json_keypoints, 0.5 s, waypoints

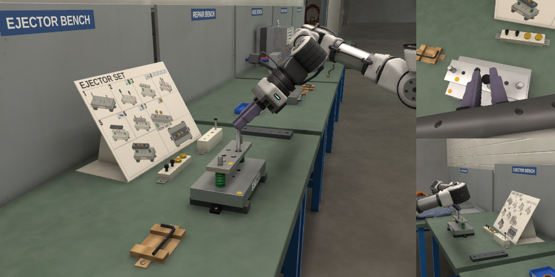R 589 370 175, 57 44 -70, 61 -79 1, 14. Base. Camera 158 1130 435, 54 -78 -32, -83 -56 -2
{"arm": {"points": [521.2, 317.9, 258.7, 578.8, 383.7, 174.8, 599.9, 356.5, 175.0]}, "base": [0.0, 0.0, 0.000]}

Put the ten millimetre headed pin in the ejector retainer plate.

{"arm": {"points": [522.4, 317.7, 219.3, 583.7, 377.8, 134.8, 596.0, 362.0, 134.8]}, "base": [0.0, 0.2, 0.000]}
